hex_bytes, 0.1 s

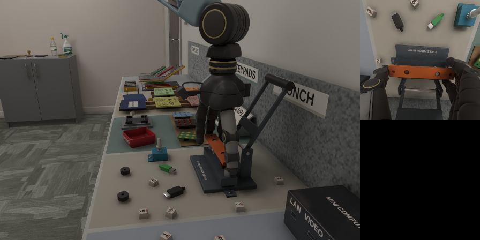R 93 277 598, 0 100 -1, -16 1 99, 152, tips 0 -87 177, 30 74 180, 0 96 175, -30 74 180. Camera 351, 0 33 94, 100 1 0

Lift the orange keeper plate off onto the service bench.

8397FD7AD8008008000DF800800800800800800800800800800800800
